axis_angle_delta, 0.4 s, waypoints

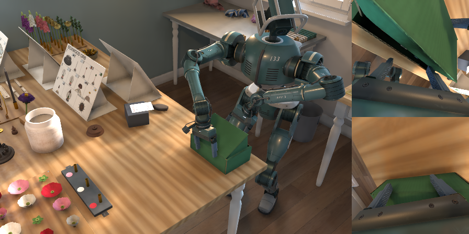R 582 -13 69, 6 21 -98, -25 -94 -22, 100. L 407 22 91, 20 -41 -89, 16 -88 44, 88. Base. Camera 1647 609 1109, -66 -49 -57, -60 80 0

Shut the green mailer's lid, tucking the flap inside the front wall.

right position: -0.1 0.0 -0.1; rotation: -0.03 0.56 0.83 0.3; gripper: 9.9
left position: -0.4 0.0 -0.9; rotation: 0.18 -0.76 0.62 4.8; gripper: 8.8
base: 0.0 0.0 0.0
